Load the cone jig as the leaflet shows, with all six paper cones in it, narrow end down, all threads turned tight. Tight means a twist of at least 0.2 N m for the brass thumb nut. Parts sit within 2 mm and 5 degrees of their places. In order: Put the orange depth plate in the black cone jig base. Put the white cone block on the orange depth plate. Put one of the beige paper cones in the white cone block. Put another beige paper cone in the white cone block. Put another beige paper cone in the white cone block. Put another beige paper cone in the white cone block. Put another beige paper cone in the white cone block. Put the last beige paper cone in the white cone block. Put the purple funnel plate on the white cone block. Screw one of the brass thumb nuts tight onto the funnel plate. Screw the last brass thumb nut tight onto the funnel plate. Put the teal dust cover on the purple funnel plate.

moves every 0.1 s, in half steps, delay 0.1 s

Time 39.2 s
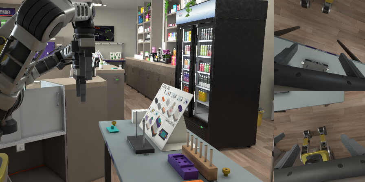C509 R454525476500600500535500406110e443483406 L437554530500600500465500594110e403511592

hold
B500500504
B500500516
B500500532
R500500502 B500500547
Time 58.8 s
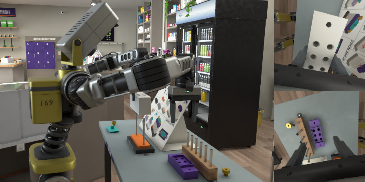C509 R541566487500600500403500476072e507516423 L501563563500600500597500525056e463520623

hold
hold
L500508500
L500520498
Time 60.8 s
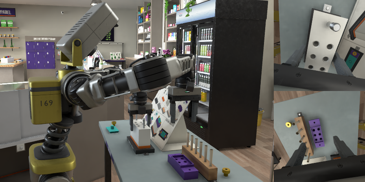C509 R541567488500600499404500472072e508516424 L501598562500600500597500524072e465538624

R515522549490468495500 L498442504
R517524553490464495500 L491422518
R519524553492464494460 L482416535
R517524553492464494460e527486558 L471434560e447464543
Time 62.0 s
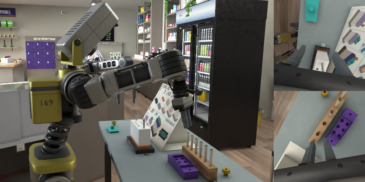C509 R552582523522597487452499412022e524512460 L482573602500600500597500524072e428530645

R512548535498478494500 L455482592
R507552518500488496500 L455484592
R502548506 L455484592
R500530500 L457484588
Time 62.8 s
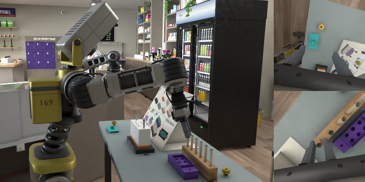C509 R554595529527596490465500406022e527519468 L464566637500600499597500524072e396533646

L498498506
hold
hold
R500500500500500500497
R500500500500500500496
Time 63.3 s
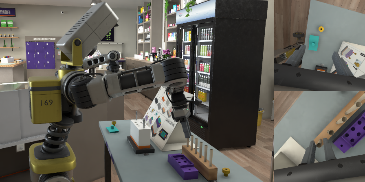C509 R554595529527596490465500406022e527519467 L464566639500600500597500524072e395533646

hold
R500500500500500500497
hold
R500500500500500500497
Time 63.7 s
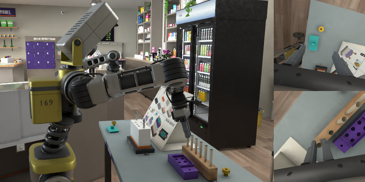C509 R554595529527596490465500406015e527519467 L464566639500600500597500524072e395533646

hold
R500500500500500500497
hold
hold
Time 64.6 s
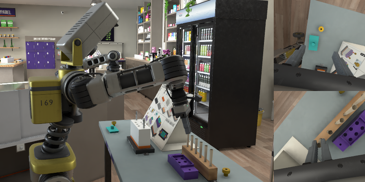C509 R554589529528596490465500406010e526515467 L464566639500600500597500524072e395533646

R467414508500492500500
R445426515498486500500
R423450524498480500500
R408474531500478502500
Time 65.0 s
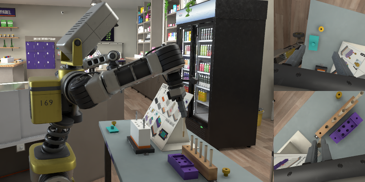C509 R548571531529595492471500404011e523507465 L464566639500600500597500524072e395533646

R408486539500476502500e488474527
R411486549500474500500
R414486561500472500500
R422488570500472502500
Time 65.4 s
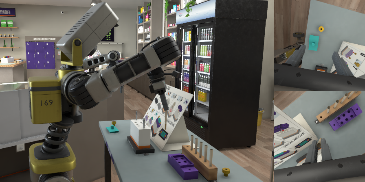C509 R528566539530595497489500401011e520501470 L464566639500600500597500524072e395533646

R431488578500472502500
R437488583500474502500
R443488587500474500500e476492579
R451490585502476500500e474494575
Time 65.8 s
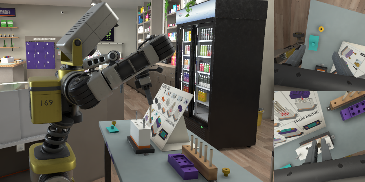C509 R512563556529596502510499400011e517499486 L464566639500600500597500524072e396533646

R464502568502482500500
R477514545502488500500
R491514522
R498506506500498500500
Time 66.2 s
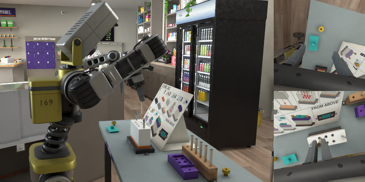C509 R504564570528596507523500403011e513499499 L464566639500600500597500524072e395533646

hold
hold
R502516498
R502536498
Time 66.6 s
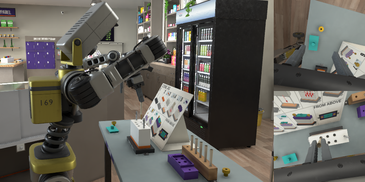C509 R504565571528596507524500403011e513500500 L464566639500600500597500524072e395533646

R502552500
R500562500
R500568500
R500570500
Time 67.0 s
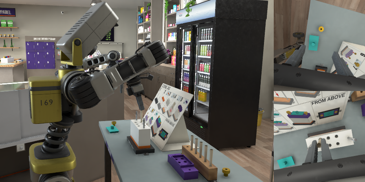C509 R504576571528596507524500403011e514504502 L464566639500600500597500524072e395533646

R498558500
R498540500
R500520500
hold
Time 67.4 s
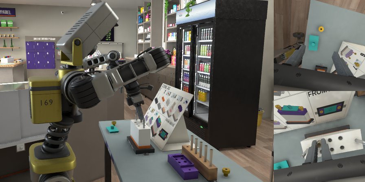C509 R504587571528596507524500403011e516510505 L464566639500600500597500524072e395533646

hold
hold
R500500500500500502510
R500500500500500502507
R500500500500500500500
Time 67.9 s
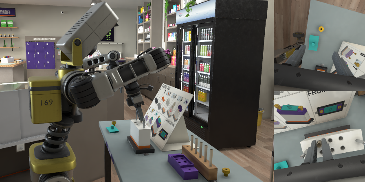C509 R504588571528596507524500403021e516511505 L464566639500600500597500524072e395533646

hold
R502484498
R502454498
R519442483
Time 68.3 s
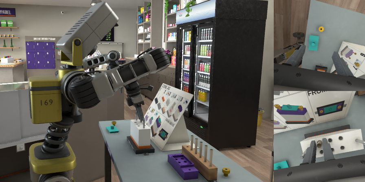C509 R504587571528596507524500403018e516510504 L464566639500600500597500524072e395533646

R547456455e515474439
R568480434e525486417
R576496424e527498409
R579506422500500500504
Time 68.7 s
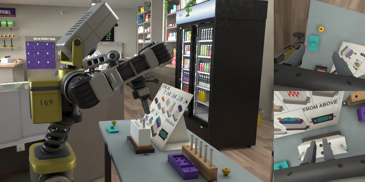C509 R513577562528596507524500403018e519505492 L464566639500600500597500524072e395533646

R579508422
R579508422
R578506424
R578508424
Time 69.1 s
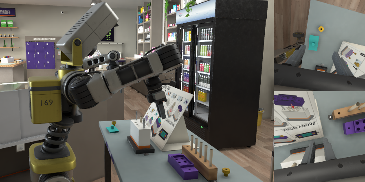C509 R530579546528596507525500403022e523508472 L464566639500600500597500524072e395533646

R578508424e496514424
R578510424e492514429
R576510426500500498500
R564526438
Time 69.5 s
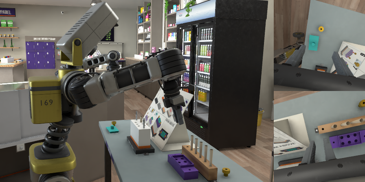C509 R547580529528596507525500403022e523512455 L464566639500600500597500524072e395533646

R540548460
R521560481
R508558492
R500542498
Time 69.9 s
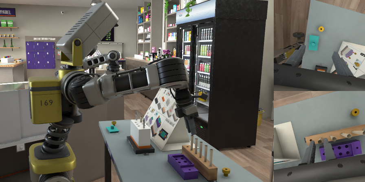C509 R557589520528596507525500403022e523518448 L464566639500600500597500524072e395533646

hold
hold
hold
R500500500
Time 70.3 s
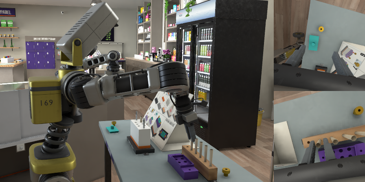C509 R557595519528596507525500403022e524521449 L464566639500600500597500524072e395533646

R500500500500500500497
hold
R500500500500500500497
hold
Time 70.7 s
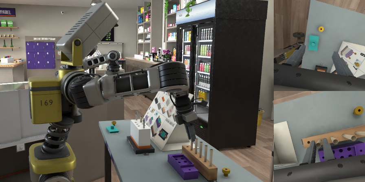C509 R557595519528596507525500403016e524521449 L464566639500600500597500524072e395533646

R500500500500500500497
hold
R500500500500500500497
hold
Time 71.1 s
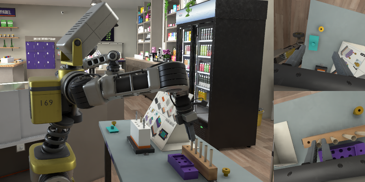C509 R557595519528596507525500403011e524521449 L464566639500600500597500524072e395533646

R500496500
R500472500
R500444502e490470493
R496422504
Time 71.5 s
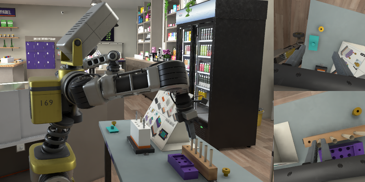C509 R557591519528596507525500403011e524520448 L464566639500600500597500524072e395533646

R489414509
R475418523
R458428538
R439450553
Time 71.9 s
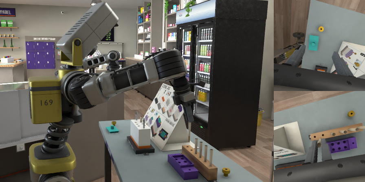C509 R553573523528596507525500403011e521512448 L464566639500600500597500524072e395533646

R428470562e499464554
R424482566
R424486566
R422488566
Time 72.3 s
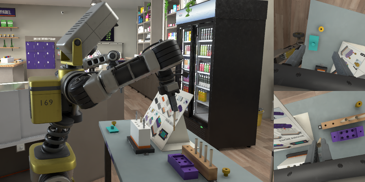C509 R537567536529596507524500403011e521504459 L464566639500600500597500524072e395533646

R422488568
R424486568e486474577
R424486566e479474579
R424488566e476480579
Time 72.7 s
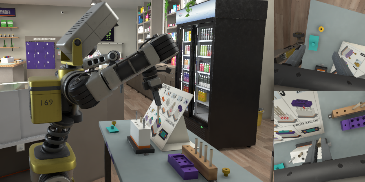C509 R521564551529596507524500403011e519499475 L464566639500600500597500524072e395533646

R428490562
R445502549
R464514532
R483514515
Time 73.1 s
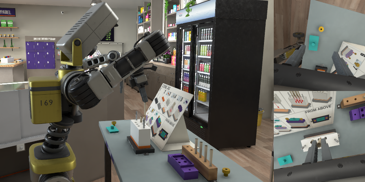C509 R507563562529596507524500403011e514496490 L464566639500600500597500524072e395533646

hold
hold
R500500500
R500502500
R500518500498500500500
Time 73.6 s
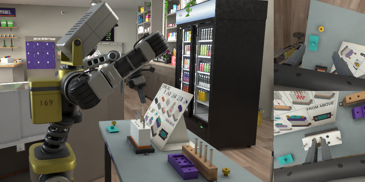C509 R505564564528596507525500403011e513497493 L464566639500600500597500524072e395533646

R500536500
R500552500
R500562500
R500568500
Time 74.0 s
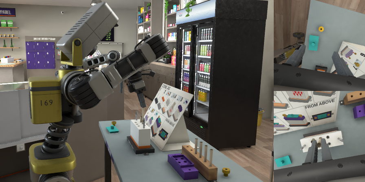C509 R505571564528596506524499403011e515499495 L464566639500600500597500524072e395533646

R500570500e505524520
R500558500
R498540500
R498520498
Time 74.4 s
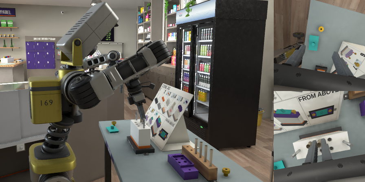C509 R505585564528596506525499403011e516505499 L464566639500600500597500524072e395533646

R500506500
hold
hold
R500500500498500500507
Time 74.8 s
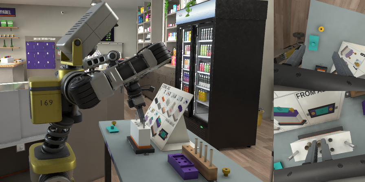C509 R505588564528596506525499403011e516506500 L464566639500600500597500524072e395533646

hold
hold
hold
R500496500
R500472500
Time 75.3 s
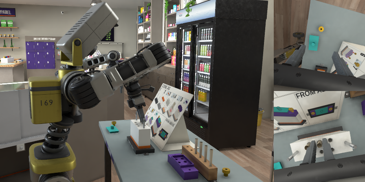C509 R505588564528596506525498403018e516506500 L464566639500600500597500524072e395533646

R506448494
R528448474
R549464451
R564484436
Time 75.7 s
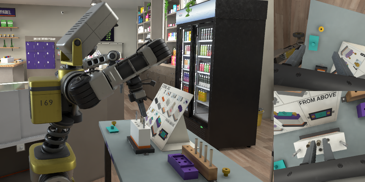C509 R508580561529596506525498403018e517502495 L464566639500600500597500524072e395533646

R570498430502500500504
R570506428
R570508428e511510416
R570506428e505510420
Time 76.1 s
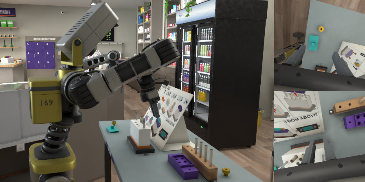C509 R522578547528596507525500403022e521504475 L464566639500600500597500524072e395533646

R572506428e501514420
R572506428
R572506430
R570506430
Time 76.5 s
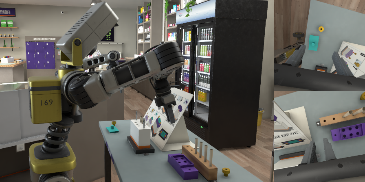C509 R538579531528596507525500403022e522507458 L464566639500600500597500524072e395533646

R570506430
R568512432
R562524437500502500500e490522457
R542540458e495520474
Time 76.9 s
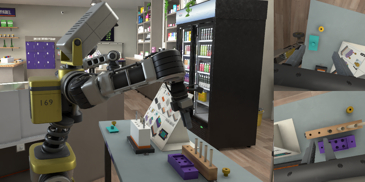C509 R553581516528596507525500403022e520513444 L464566639500600500597500524072e395533646

R521554479e504522494
R508556492
R502546498
R498526500
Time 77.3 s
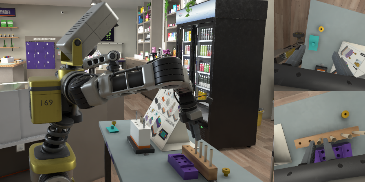C509 R559592510528596507524500403022e520517441 L464566639500600500597500524072e395533646

hold
hold
R500500500
R500500500500500500497
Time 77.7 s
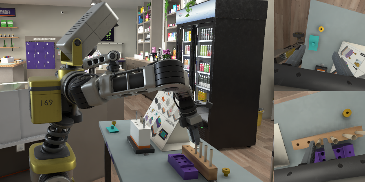C509 R559595510528596507524500403022e521519442 L464566639500600500597500524072e395533646

hold
R500500500500500500497
hold
R500500500500500500497
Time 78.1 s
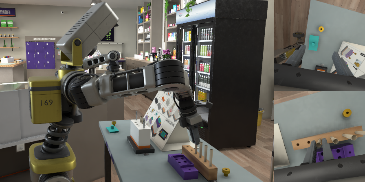C509 R559595510528596507524500403016e521519442 L464566639500600500597500524072e395533646

hold
R500500500500500500497
hold
R500496500
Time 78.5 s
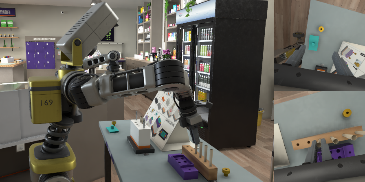C509 R559595510528596507524500403011e521519442 L464566639500600500597500524072e395533646

R500472500
R500442502
R496420504
R489412509
